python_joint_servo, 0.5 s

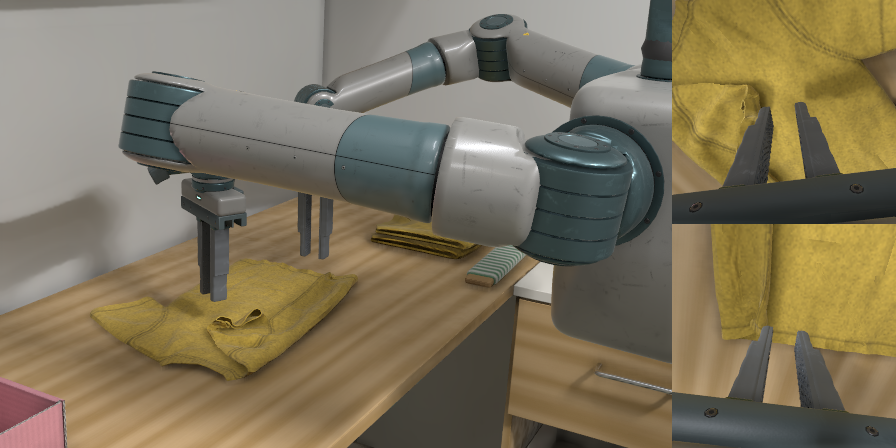R joints 103 30 -117 87 103 -71 -49, 676 -194 858, -1 0 -100, 98 19 -1, 25. L joints 96 19 -105 82 -83 77 -50, 677 74 861, 1 0 -100, 93 -36 1, 25. Torso joints 638. Base. Camera -208 1053 1372, 53 -79 -29, -82 -57 4
right.servo_j([1.790, 0.518, -2.034, 1.513, 1.792, -1.241, -0.851])
right.gripper.move(0.025)
left.servo_j([1.676, 0.333, -1.832, 1.430, -1.445, 1.352, -0.866])
left.gripper.move(0.025)
torso.move(0.638)
base.move(0.000, 0.000, 0.000)

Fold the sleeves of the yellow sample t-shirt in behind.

right.servo_j([1.788, 0.454, -2.030, 1.500, 1.799, -1.229, -0.851])
left.servo_j([1.686, 0.418, -1.840, 1.521, -1.458, 1.345, -0.806])
base.move(0.007, 0.000, -0.045)
